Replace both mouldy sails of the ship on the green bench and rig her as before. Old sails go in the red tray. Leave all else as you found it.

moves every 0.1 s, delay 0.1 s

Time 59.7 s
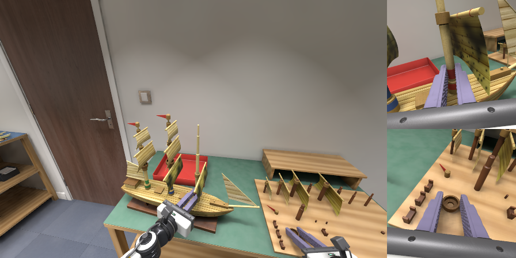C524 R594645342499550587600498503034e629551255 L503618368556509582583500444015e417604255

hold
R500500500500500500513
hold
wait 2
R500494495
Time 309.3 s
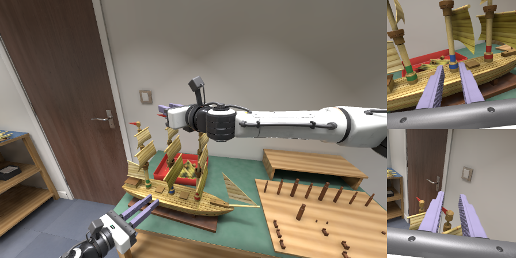C524 R472530379443509582582500557030e583520301 L459616356557509582582500443030e388598235

hold
hold
R500501500
R500504500
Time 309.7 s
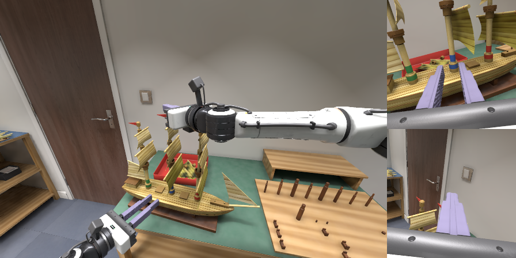C524 R472530379443509582582500557000e583520301 L459616356557509582582500443030e388598235

R500508501
R500510501
R500510501
R500513500
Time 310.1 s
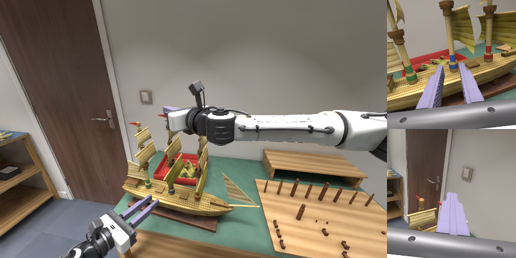C523 R472532379443508582582500557000e583522302 L459616357557509582582500443030e388598235

R499516501
R499519501
R499521502
R499524502
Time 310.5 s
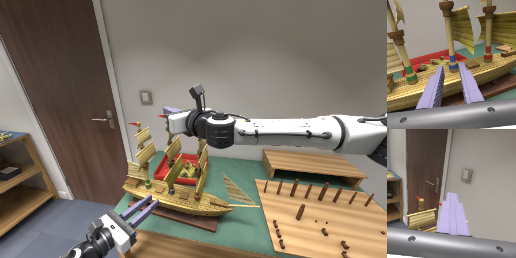C523 R472532379443505582582500557000e583524303 L459616357557508582582500443030e388598235

R499527502
R499530502
R498532503
R498533503
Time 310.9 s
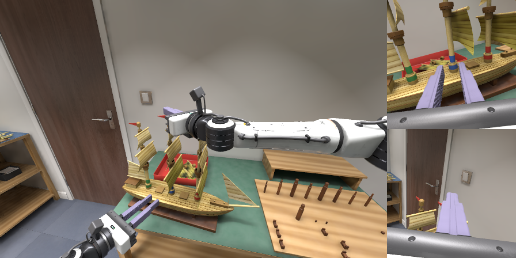C523 R472532379443503582582499557000e583526304 L459616357557508582582500443030e388599236

hold
hold
R499525503 L493500497
R499516503 L486497490
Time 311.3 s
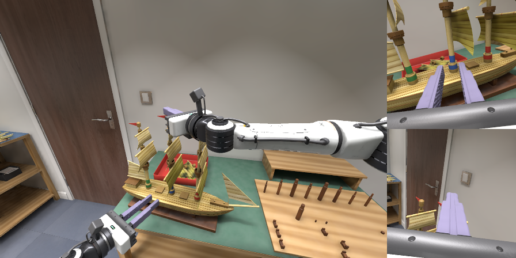C523 R472532379443502582582499557000e583526304 L459616357557508582582500443030e388599236

R498502503 L480496483
R500489500 L478497480
R505478492 L481499482
R512475483 L486501486
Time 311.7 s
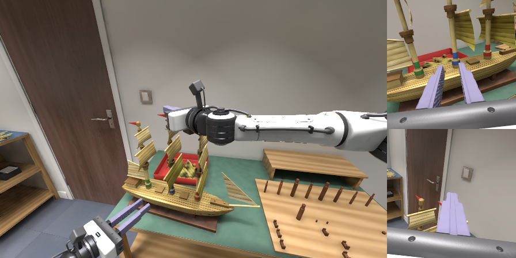C524 R473529378443508582582500557000e584518300 L450614348557509582582500443030e381595224

R520481473 L493502492
R525487467 L498501498
R522491470
R516494478
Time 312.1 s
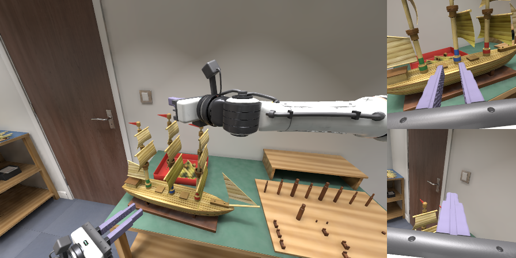C524 R480522368443509582582500557000e592515295 L447615345557509582582500443030e381595221

R508497489
R502499497
hold
hold
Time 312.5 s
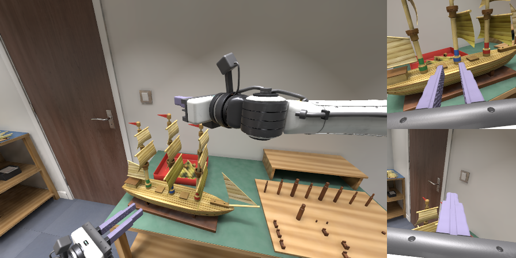C524 R485520362443509582582500557000e597514291 L447615345557509582582500443030e381595221

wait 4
R500501500500500500540
R500500500500500500540
R500500500500500500540
R500500500500500500532
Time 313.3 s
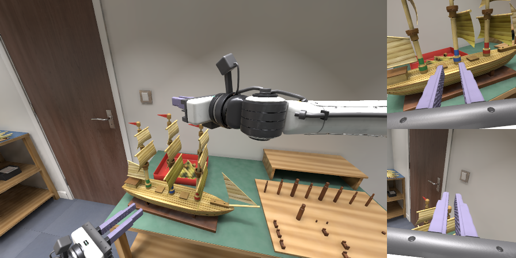C524 R485520362443509582582500557034e597514292 L447615345557509582582500443030e381595221

hold
hold
hold
hold
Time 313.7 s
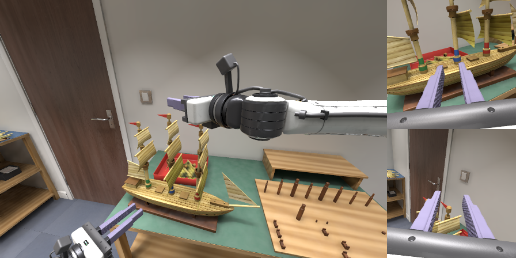C524 R485520362443509582582500557044e597514292 L447615345557509582582500443030e381595221

hold
hold
hold
hold
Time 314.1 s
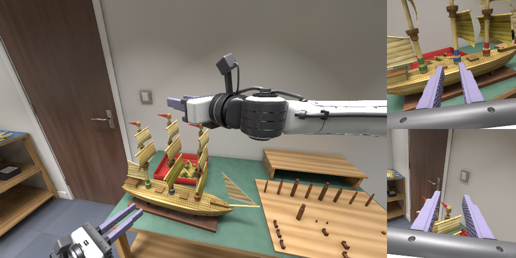C524 R485520362443509582582500557044e597514292 L447615345557509582582500443030e381595221

done
